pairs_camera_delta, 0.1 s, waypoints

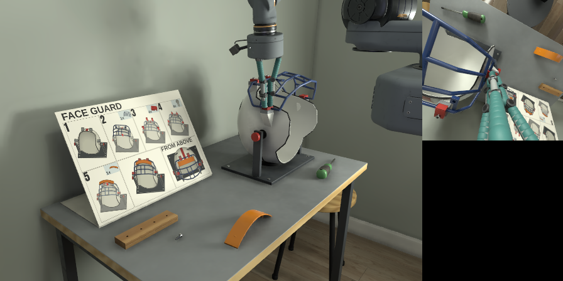R 165 -113 1057, 8 92 39, 44 32 -84, 7. Camera 472, 0 -95 -31

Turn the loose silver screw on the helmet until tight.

rotation rx=+0.1 ry=+0.0 rz=+0.0 grip=-7
